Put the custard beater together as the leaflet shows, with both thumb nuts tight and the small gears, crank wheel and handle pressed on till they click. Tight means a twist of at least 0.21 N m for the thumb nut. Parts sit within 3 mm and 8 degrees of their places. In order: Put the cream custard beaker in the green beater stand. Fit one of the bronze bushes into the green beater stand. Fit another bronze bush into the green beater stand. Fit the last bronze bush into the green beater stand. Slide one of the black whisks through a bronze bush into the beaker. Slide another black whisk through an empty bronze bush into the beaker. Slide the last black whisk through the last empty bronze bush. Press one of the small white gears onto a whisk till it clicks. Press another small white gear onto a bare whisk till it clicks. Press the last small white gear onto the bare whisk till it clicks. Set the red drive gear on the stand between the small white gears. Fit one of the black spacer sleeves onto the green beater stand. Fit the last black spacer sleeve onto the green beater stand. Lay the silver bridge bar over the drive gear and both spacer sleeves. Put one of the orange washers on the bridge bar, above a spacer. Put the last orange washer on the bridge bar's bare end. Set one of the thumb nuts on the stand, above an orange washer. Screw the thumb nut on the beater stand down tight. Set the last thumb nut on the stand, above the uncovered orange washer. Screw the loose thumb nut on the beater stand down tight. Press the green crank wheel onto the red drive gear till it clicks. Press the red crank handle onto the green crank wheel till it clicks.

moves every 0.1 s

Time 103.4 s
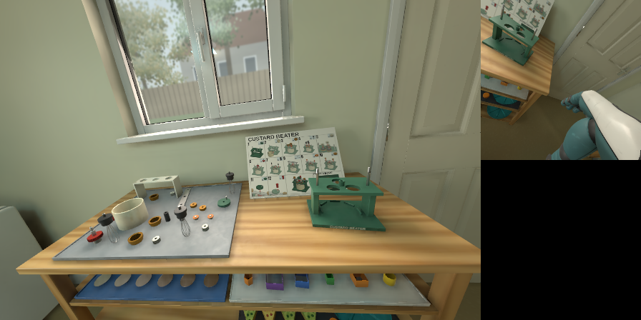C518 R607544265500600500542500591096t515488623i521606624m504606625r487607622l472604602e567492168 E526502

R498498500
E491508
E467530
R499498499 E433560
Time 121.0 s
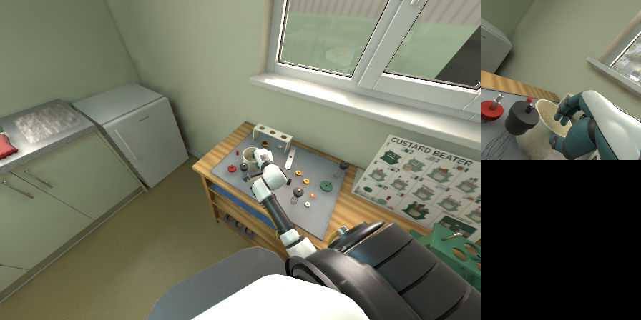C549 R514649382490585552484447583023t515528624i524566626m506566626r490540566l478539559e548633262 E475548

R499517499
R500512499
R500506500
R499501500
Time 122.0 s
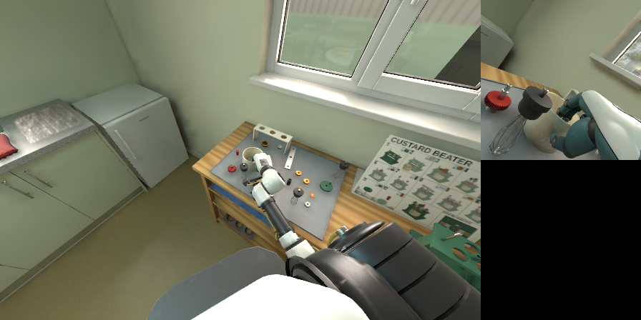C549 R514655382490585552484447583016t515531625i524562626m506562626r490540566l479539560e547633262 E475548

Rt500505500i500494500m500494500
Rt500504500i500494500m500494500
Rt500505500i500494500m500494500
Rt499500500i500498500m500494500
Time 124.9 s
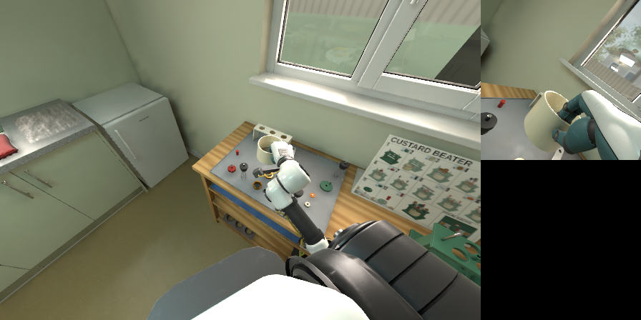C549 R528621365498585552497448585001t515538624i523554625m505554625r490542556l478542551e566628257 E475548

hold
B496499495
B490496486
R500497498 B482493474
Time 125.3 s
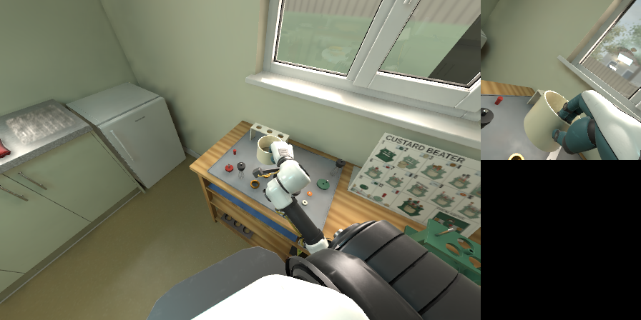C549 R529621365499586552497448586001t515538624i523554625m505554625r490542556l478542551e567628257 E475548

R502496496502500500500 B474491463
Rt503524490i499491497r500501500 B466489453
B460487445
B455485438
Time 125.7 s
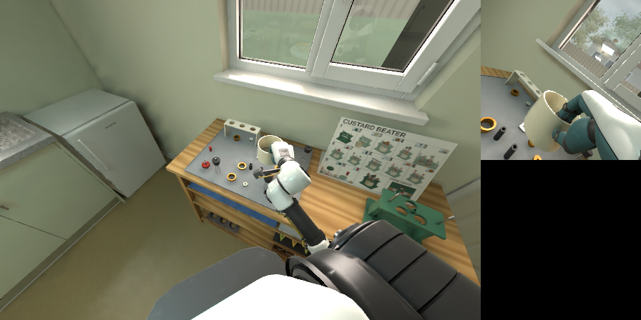C549 R528621364499585553497447585001t514538624i524554625m505554625r490543556l478542551e565627259 E475548

B452485434
B450484430
B449484428
B449484429
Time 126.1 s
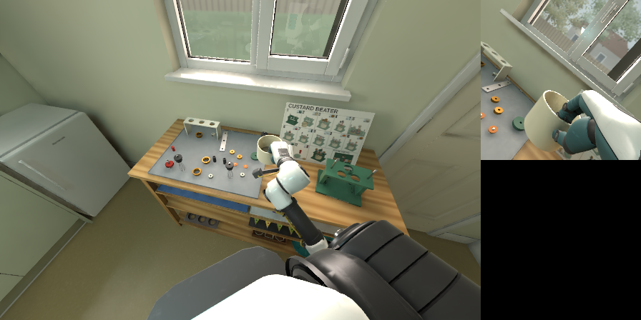C549 R528621365498585552497447585001t514537624i524554625m505554625r490543556l478542551e563628260 E475548

B450485431
B454485436
B458486442
B464488450
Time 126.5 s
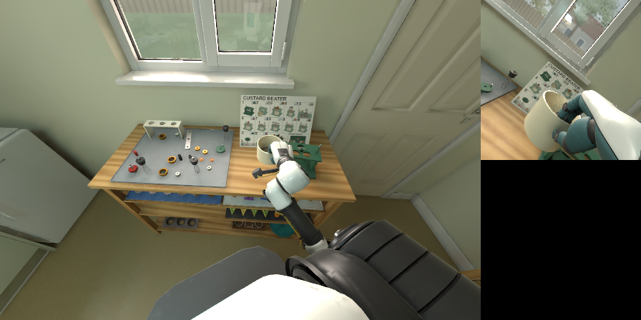C549 R527621365498585553497447585001t514537624i524554625m505554625r490543556l478542551e563628260 E475548

B471491459
B478493469
B486495480
R497499502 B494497491
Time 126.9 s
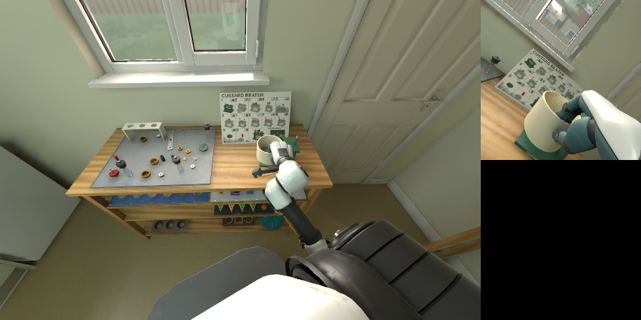C549 R527621366498585553497447585001t514537624i524554625m505554625r490543556l478542551e564628258 E475548

hold
hold
hold
hold
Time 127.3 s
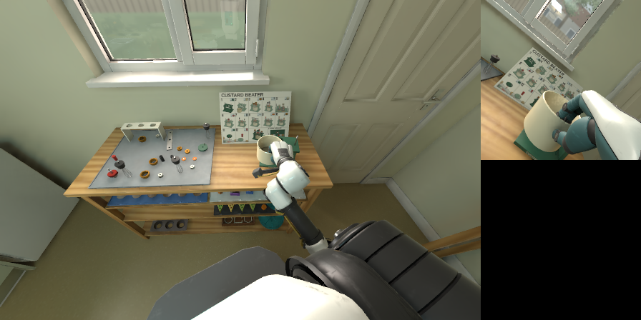C549 R528621365498585553497447585001t514537624i524554625m505554625r490543556l478542551e566628256 E475548

hold
hold
hold
hold
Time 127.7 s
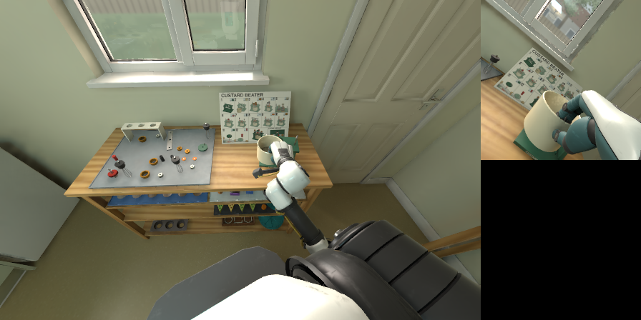C549 R528621365498585553497447585001t514537624i524554625m505554625r490543556l478542551e566628257 E475548

R504507500500502500500t505524490i497490496
R510517501500504500500
R516528501500505500500
R519534502501505500500
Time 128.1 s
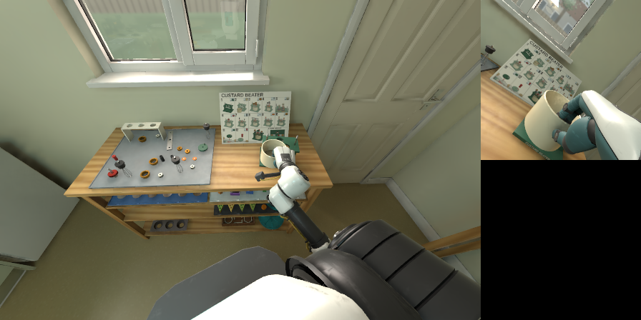C549 R533630366501585552502448585001t515537624i523553625m505553625r490543556l478542551e570626254 E475548

R521538502501506500500
R521537503501506500500
R516532502501505500500
R511528501501504500500
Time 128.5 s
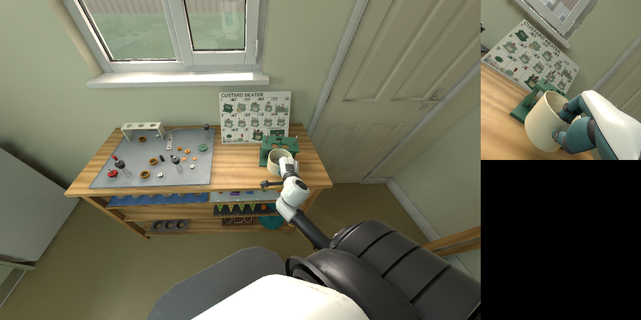C549 R542646367505585552509448585001t515537624i523553625m505553625r490543556l478542551e575623251 E475548

R505522500501503500500
R501515500
R499507500
hold
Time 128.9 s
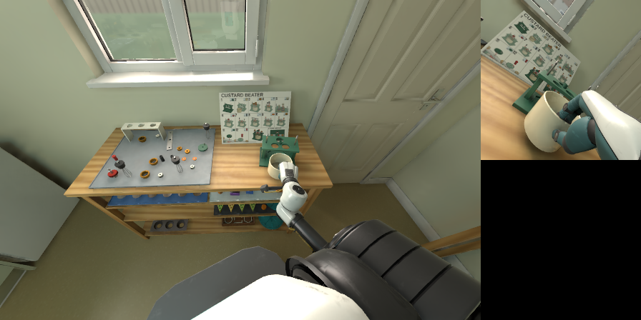C549 R543652367506585552510447584001t515537624i523553625m505553625r490543556l478542551e573624249 E475548

hold
R499497507499500501500
R500498514497500501500
R500498521496500501500
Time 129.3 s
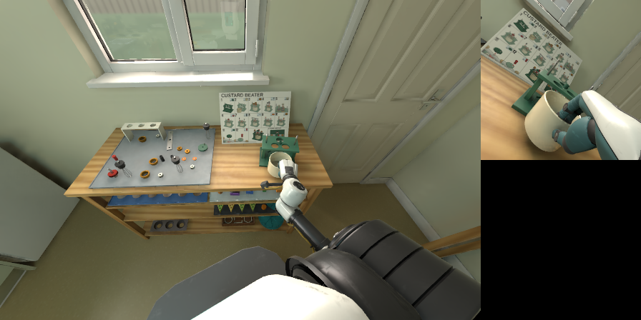C549 R543652371505587550511450586001t515537624i523553625m505553625r490543556l478542551e573625252 E475548

R501498525496500501500t503524490
R502497525
R502498523
R501498519
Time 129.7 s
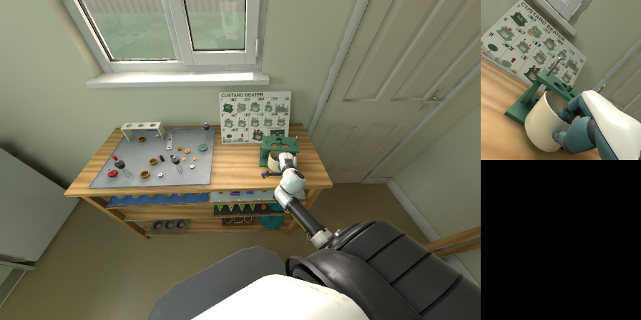C549 R544653381504588547511453588001t514537624i523553625m505553625r490543556l478542551e571625261 E475548

R501497518
R501497515
R501498513
R500500510
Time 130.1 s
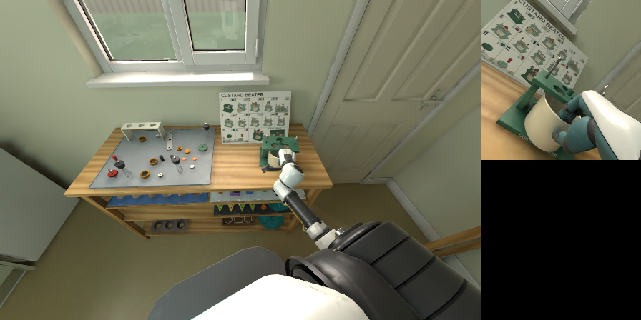C549 R545653387504588547511453588001t514537624i523553625m505553625r490543556l478542551e568626267 E475548

R500500508
R500501504
R499501500
R499500499
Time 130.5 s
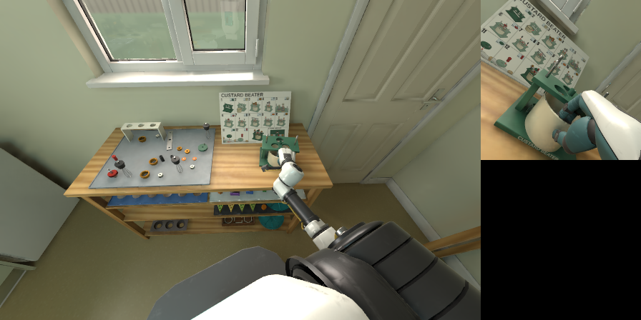C549 R545654389504588547511453588001t514538624i523553625m505553625r490543556l478542551e567626269 E475548

hold
R499499499
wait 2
R499500500500501500500t502513496i500495498m500494497
Rt500499500i500499500m500499500
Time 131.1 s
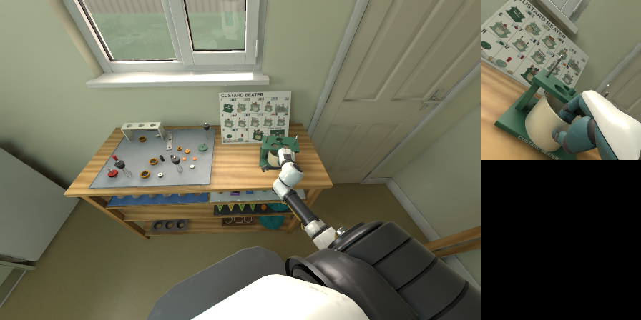C549 R545654389504588547512453588001t514538624i523554625m505554625r490543556l478542551e566626269 E475548

Rt500498500i500502500m500502500
Rt500496500i500504500m500504500
Rt500495500i500507500m500507500r500499502l500499501
Rt501494500i500507500m501507500r500500504l501498505
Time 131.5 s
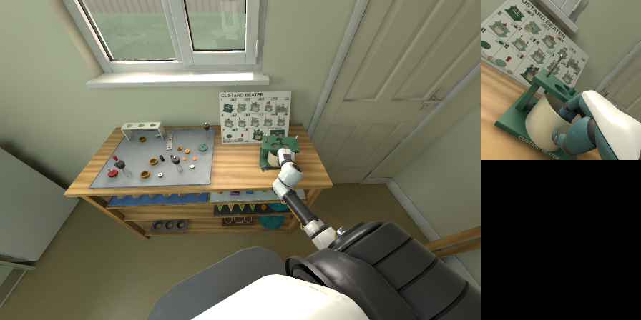C549 R545655389504588547512453587009t514533624i523558625m505557625r490543556l478542551e566626269 E475548

Rt501498500i500504500m501507500r500499504l500499503
Rm501506500r500498506l501498506
R499494501i501500500m501506501r500498505
R499488502499499500500m501506501r500499504
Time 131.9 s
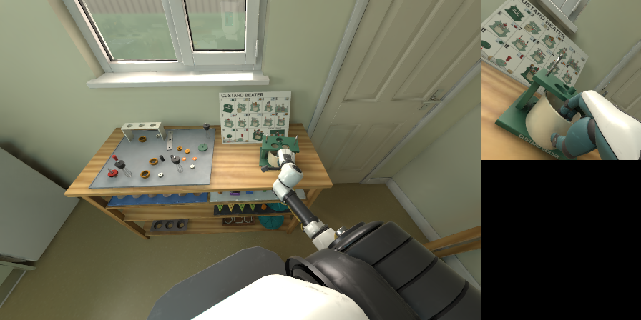C549 R545654389504588547512453587015t515531624i523562625m506561624r490540563l478539557e566626269 E475548

R498483501m501505501r500500502l500500502
R497479499r500500502
R496481493501500500500m501506502
R495488485504500499500m500504502
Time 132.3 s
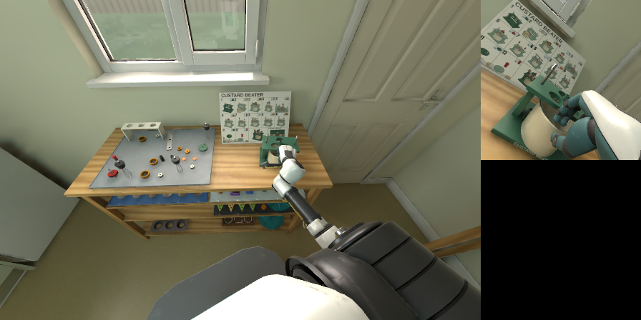C549 R544648387503588547512453587017t515531624i524562625m507565625r490540566l478539559e569625269 E475548

R494498480506500498500m500499500
R493505480508500498500m499496499
R494511486509501498500
R497518493509501498500
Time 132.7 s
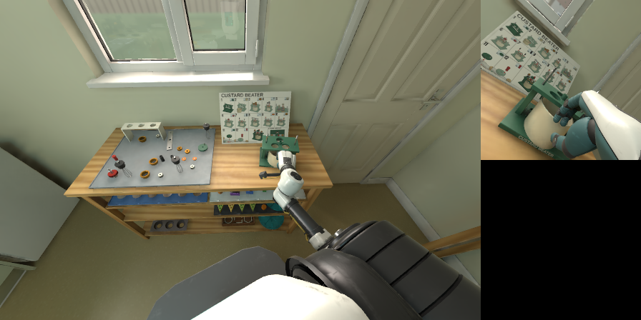C549 R543649381506582556511443582016t515531624i524562625m506564625r490540566l478539559e569626260 E475548

R498522498508500498500m500499500
R499523500506499499500
R499520500
R499516499
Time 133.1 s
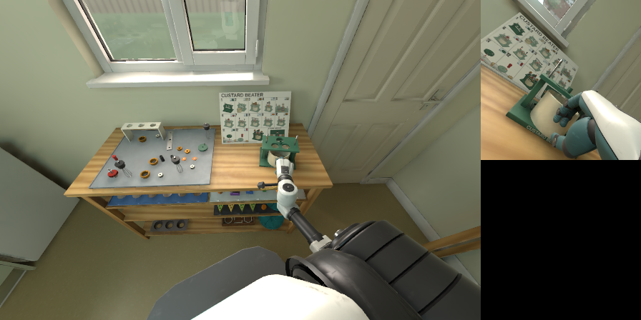C549 R543658380508577563510436577016t515531624i524562625m506563625r490540566l478539559e568627258 E475548

R498509499
hold
R499499500
hold
hold
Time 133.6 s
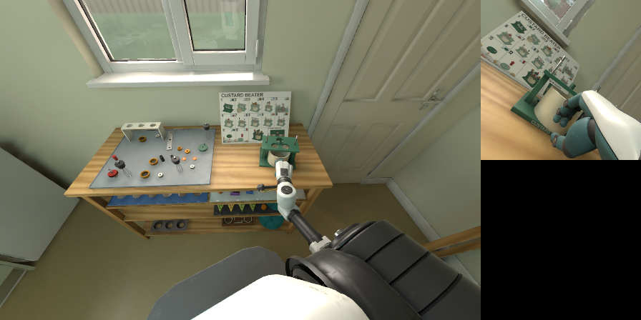C549 R542661380507577563510436577016t515531624i524562625m506563625r490540566l478539559e567627259 E475548

hold
hold
R499498503
R500498507
R500498510
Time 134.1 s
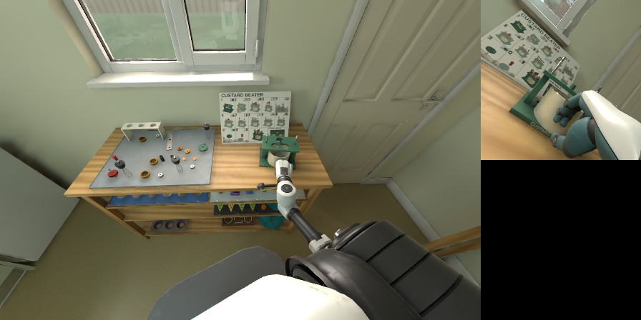C549 R543661382508577563510436576016t515531624i524562625m506563625r490540566l478539559e567627260 E475548

R501499511
R501498512
R501498513
R501498511
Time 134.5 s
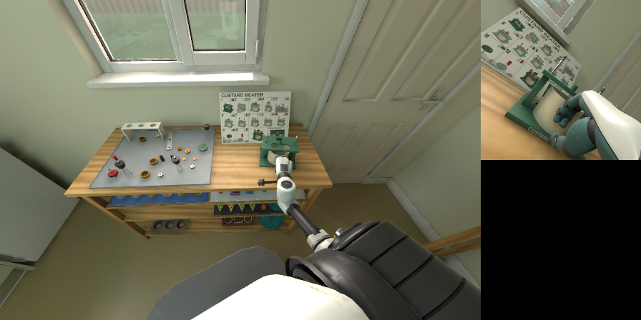C549 R543661387507577563510436576015t515531624i524562625m506561624r490540566l478539559e566627264 E475548

R500498509m500503501
R500499507
R500499505
Rm500505502
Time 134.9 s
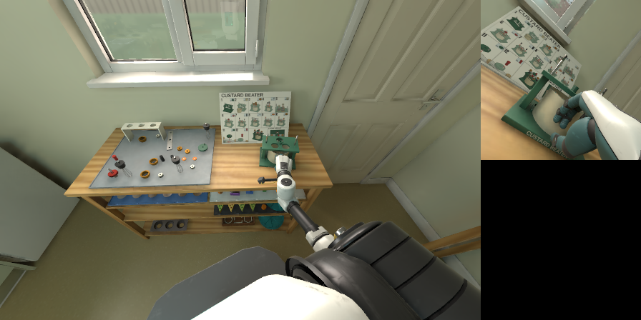C549 R544661389508577563510436576014t515531624i524562625m506559624r490540566l478539559e565627266 E475548

R499499501
R498499495m500507503
R498500489
R498499490
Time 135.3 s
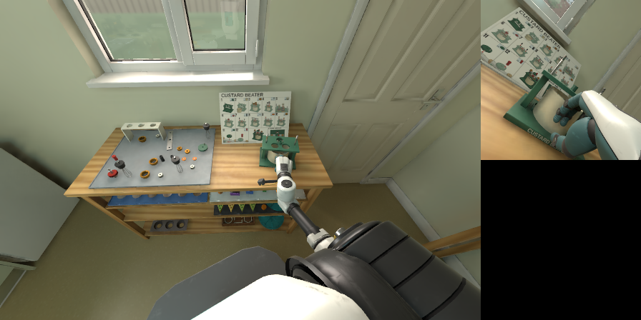C549 R543661386508577563510436576017t515531624i524562625m506565627r490540566l478539559e566627264 E475548

Rm500498499
hold
Rm500497499
hold
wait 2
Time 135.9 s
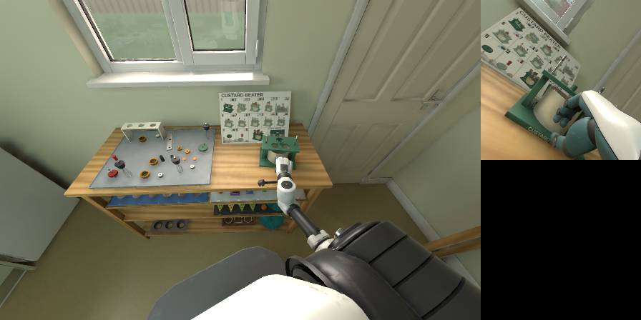C549 R543661385507577563510436577016t515531624i524562625m506562626r490540566l478539559e566627263 E475548

R498496496t500493500i500507500m500506499
R498492492t500482500i500518500m500518499
R498489490t500480500i500520500m500520500
R498487492
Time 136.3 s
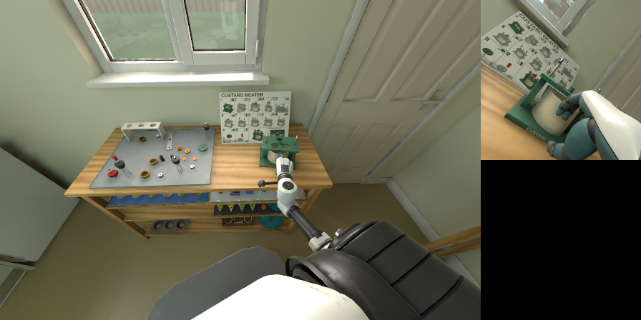C549 R543658382507577563510436577051t515514624i524580625m506580625r490540566l478539559e567627261 E475548

R498484495
R499481498499500500500
R500479500497500501500
R500478500494500501500
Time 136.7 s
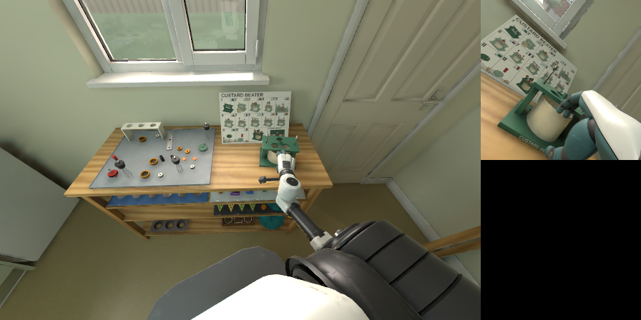C549 R543650382506579561511439578058t515510624i524583625m506583625r490540566l478539559e569626260 E475548

R502477500492499500500
R503475499491499500500
R504473499491499500500
R504472498490498500500
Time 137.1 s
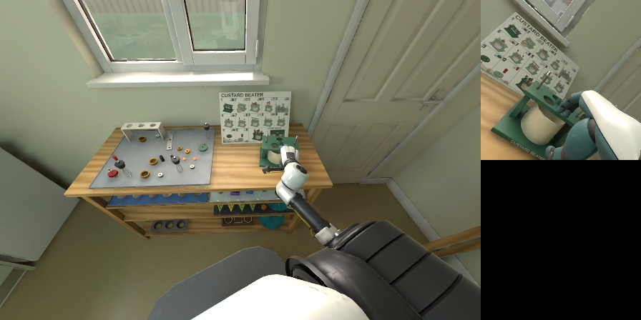C549 R545641381505586550509449586058t515510624i524583625m506583625r490540566l478539559e574623263 E475548

R504471498490498500500
R504470498489498500500
R504471498489499501500
R503473498490499500500
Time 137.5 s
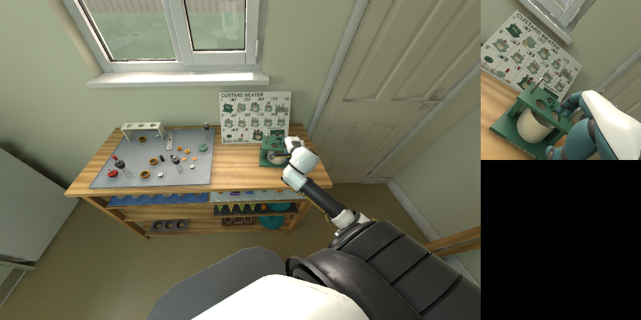C549 R547630379503593537507463593058t515510624i524583625m506583625r490540566l478539559e587612272 E475548

R501482499494499500500
hold
hold
hold
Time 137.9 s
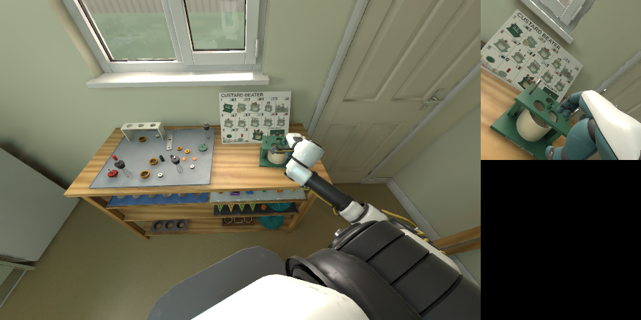C549 R547627379503594533506467594058t515510624i524583625m506583625r490540566l478539559e591606276 E475548

B501502503
R499499500 B506507512
B512514525
B518522538
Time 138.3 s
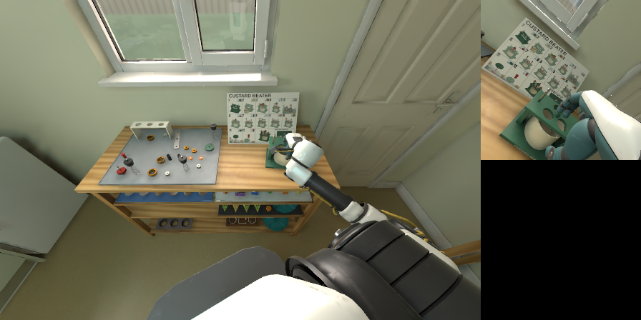C549 R546627379502594534506466594058t515510624i524583625m506583625r490540566l478539559e591606275 E475548

B524530549
B529537559
B531541567
B533545573
